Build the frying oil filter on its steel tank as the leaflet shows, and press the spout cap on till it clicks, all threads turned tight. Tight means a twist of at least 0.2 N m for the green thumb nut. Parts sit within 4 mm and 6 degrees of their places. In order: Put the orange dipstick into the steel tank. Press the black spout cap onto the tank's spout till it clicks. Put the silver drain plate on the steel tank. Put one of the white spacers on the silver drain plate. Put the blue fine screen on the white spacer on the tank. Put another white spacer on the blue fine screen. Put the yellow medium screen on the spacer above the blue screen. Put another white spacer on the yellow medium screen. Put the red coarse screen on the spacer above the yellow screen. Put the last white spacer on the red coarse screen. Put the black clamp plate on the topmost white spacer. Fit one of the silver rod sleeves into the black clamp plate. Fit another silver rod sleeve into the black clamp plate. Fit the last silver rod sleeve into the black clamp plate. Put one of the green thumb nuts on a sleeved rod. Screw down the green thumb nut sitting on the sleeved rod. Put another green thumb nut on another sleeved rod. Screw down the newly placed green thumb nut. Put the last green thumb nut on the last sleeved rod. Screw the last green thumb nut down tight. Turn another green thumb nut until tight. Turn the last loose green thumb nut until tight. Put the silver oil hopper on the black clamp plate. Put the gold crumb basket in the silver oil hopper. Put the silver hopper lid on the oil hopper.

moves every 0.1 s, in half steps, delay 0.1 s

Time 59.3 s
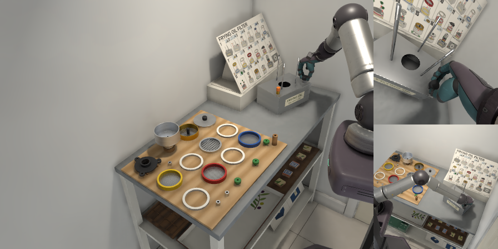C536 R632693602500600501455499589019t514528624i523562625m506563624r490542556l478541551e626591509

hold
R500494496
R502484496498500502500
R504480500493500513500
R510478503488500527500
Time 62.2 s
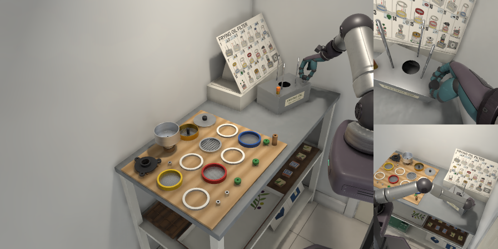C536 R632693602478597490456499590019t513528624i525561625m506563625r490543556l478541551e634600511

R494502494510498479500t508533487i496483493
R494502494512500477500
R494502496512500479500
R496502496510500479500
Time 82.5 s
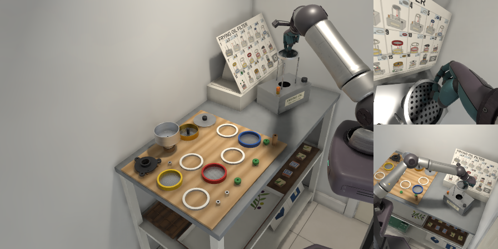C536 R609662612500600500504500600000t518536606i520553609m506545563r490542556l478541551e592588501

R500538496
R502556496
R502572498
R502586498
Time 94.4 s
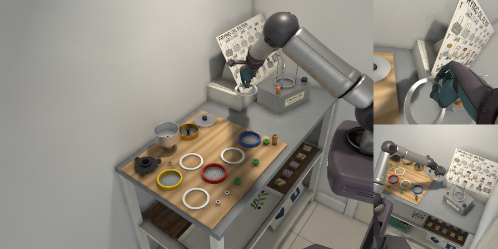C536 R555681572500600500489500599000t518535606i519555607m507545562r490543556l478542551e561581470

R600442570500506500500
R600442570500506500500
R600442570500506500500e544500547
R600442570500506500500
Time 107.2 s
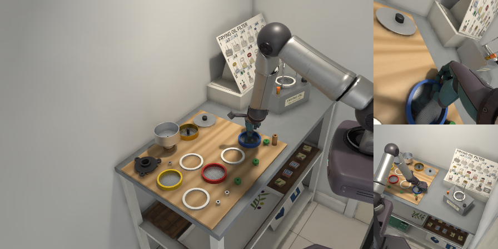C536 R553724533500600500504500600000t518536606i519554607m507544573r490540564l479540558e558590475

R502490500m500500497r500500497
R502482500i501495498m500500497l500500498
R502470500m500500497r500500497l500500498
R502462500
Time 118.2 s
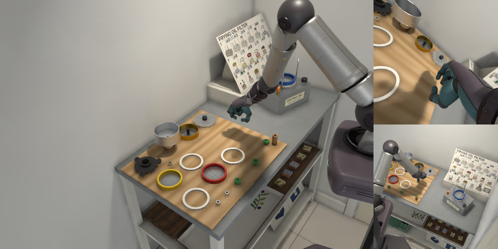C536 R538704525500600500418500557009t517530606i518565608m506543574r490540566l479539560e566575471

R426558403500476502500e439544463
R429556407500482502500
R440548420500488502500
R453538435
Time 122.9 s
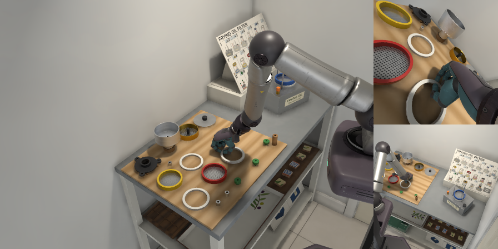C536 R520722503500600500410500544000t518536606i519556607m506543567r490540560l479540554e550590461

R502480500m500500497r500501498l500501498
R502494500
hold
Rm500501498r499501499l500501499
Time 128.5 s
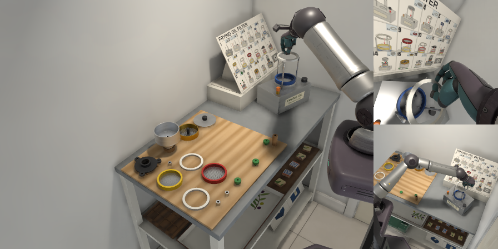C536 R607665611500600500491500600000t518536606i519556607m506545563r490543556l478542551e591590501

R500570498
R500584498
R502586498e502542520
R502582496e502542520
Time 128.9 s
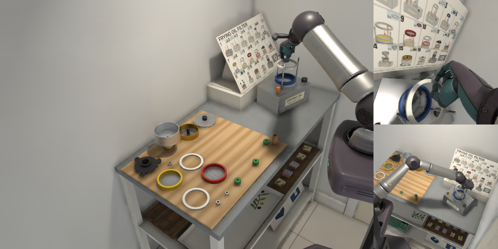C536 R607676611500600500491500600000t518536606i519556607m506545563r490543556l478542551e591594504

R502572496e501538516
R502552496
R502534496
R502516498
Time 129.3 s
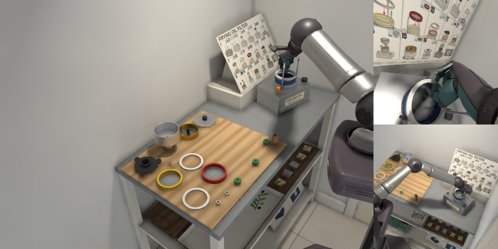C536 R607690611500600500491500600000t518536606i519556607m506545563r490543556l478542551e592600507

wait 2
Rt500504498
Rt500501500i500499500
Rt500499500i500501500
Rt500496501i500503500
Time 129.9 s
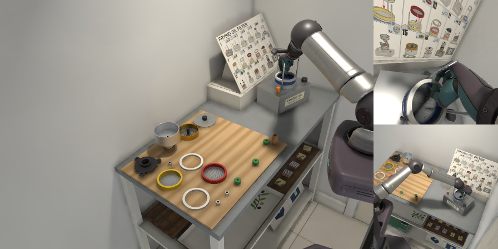C536 R607692611500600500491500600000t518536606i519556607m506545563r490543556l478542551e592601507

Rt500495501i499505500
Rt500494501i499507500m500499505r500500503l500499504
Rt500497500m500498507r500499504l500499503
Rm500498508r500498507l500498505
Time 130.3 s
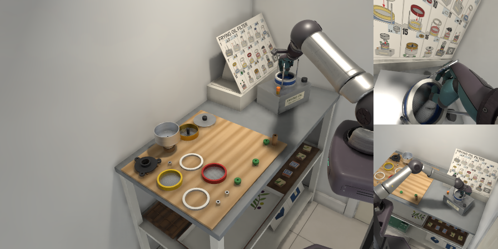C536 R607692611500600500491500600008t518530607i518562607m506544566r490543558l478541553e592601507

Rm500500506l500500503
Rr500501503l500501503
Rm500500502r500500502l501500502
Rl500500502
Rm500500501
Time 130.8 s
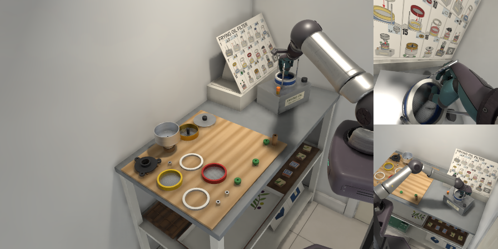C536 R607692611500600500491500600009t518530607i518564607m506543573r490541564l478540558e592601507

Rr500499501l500499501
hold
R500480496r500500501
R500450496l501500501
R500414498
R502386498
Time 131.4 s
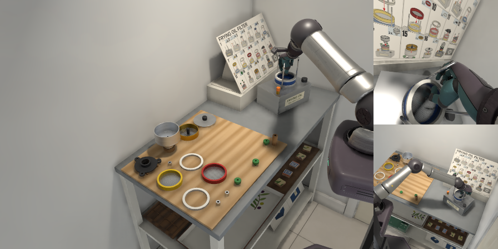C536 R607688611500600500491500600009t518530607i518564607m506543574r490540566l479539559e592598506

R500370496
R497362492e492448471
R482374475498496500500e483446461
R458398451498492500500
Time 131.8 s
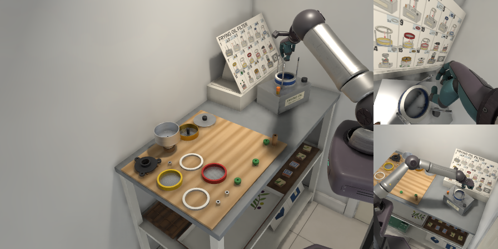C536 R606666611500600501491499600009t518530607i518564607m506543574r490541566l479539560e590588500

R436436427500484500500
R419474410500476500500
R414506404500468500500
R412524404498460500500e492446446
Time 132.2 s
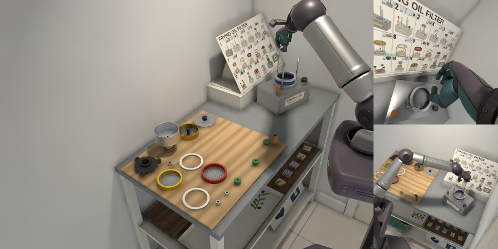C536 R597656601500600501483500599009t518530607i518564607m506543574r490541566l479539560e586579492

R417532408498456500500e501454456
R419534410498454500500e507462465
R421536412500454500500e514466471
R421534412500452500500e514472475
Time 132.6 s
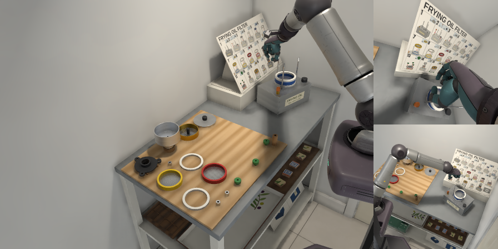C536 R580661584500600500456500590009t518530607i518564607m506543574r490541566l479539560e586568482

R421534412500454502500e512476479
R421534412500454502500
R421536412498454500500
R421534412500454500500
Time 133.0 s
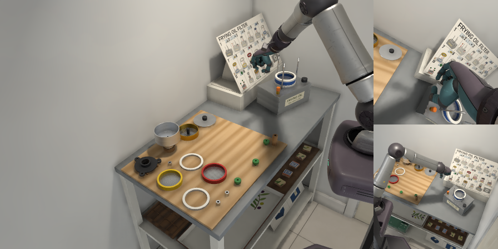C536 R568667571500600500436500577009t518530607i518564607m506543574r490541566l479539560e588565479

R421534414500454500500
R421534414500454502500
R423534414498452500500e488504497
R423534412498452500500e482508497
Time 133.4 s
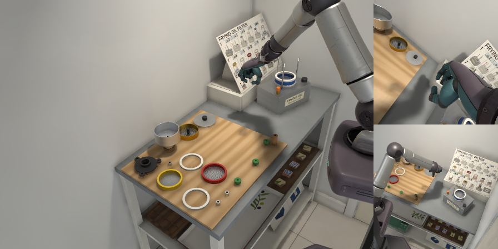C536 R554673556500600501417500556009t518530607i518564607m506543574r490541566l479539560e588564477

R421536412498454500500e478510498
R421536412500454502500e478512500
R421536414500454502500
R421534414500454502500
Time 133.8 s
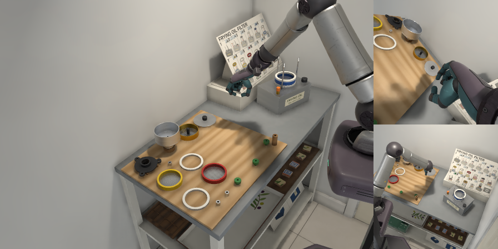C536 R538680539500600500404500528009t518530607i518564607m506543574r490541566l479539560e584566477

R423534414500454500500
R421534414500454500500
R421534414500454500500
R421536414500454500500
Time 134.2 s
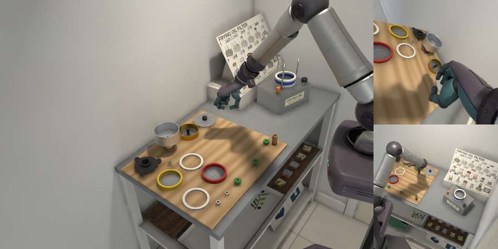C536 R524687525500600500400500500009t518530607i518564607m506543574r490541566l479539560e579569477

R423534414500454500500
R423534412500454500500e449538492
R423534414500454500500e447540488
R421534414500454502500e443546486
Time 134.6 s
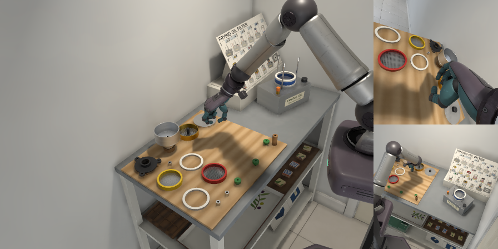C536 R510693510500600500404501473009t518530607i518564607m506543574r490541566l479539560e571575476

R421536414498454502500
R421536414498454500500
R423534414500454500500
R423534414500454500500
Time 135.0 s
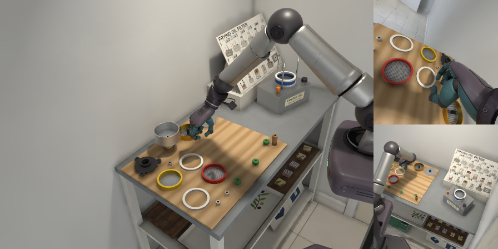C536 R498699497500600500413500450009t518530607i518564607m506543574r490541566l479539560e563581474

R423534414500454502500
R421536414500454502500
R419536412500456500500e439580463
R417538408500458500500e440586454
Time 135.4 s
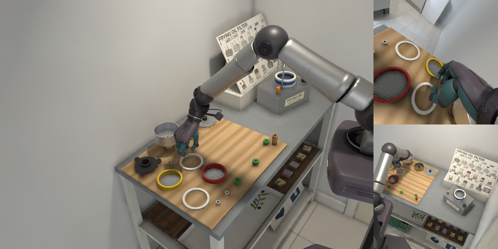C536 R484705483500600500430500428009t518530607i518564607m506543574r490541566l479539560e554592470

R414538406500464500500e442592448
R412538404500472502500
R421536412500480502500
R434530425
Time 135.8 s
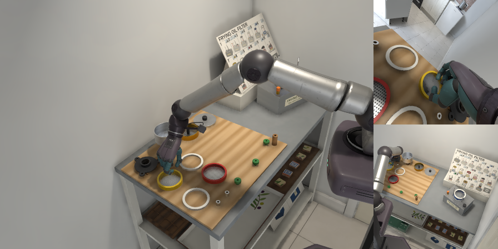C536 R469712467501600500448500414009t518530607i518564607m506543574r490541566l479539560e544607462

R454520447
R476510472500498502500
hold
hold
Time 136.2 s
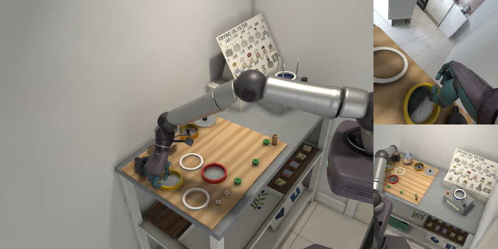C536 R459716456500600500453500412009t518530607i518564607m506543574r490541566l479539560e539618457

hold
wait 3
R504496504
hold
R502498504
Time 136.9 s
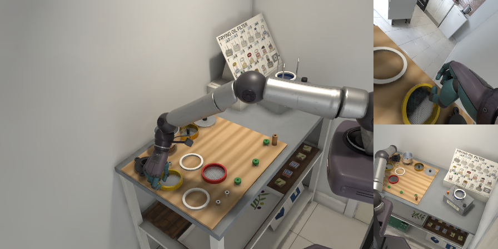C536 R459716456500600500453500412009t518530607i518564607m506543574r490541566l479539560e539618457

R502498502
hold
hold
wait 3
R504514502
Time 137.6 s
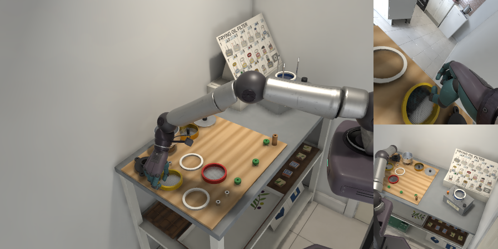C536 R459716457500600500453500412009t518530607i518564607m506543574r490541566l479539560e539618457

R504530502
R504536504
R504530502
R502520502
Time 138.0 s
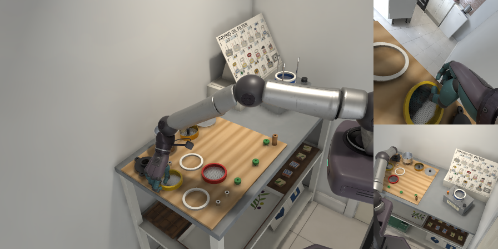C536 R459721457500600500453500412009t518530607i518564607m506543574r490541566l479539560e539623457

R504516500
hold
hold
R502500502
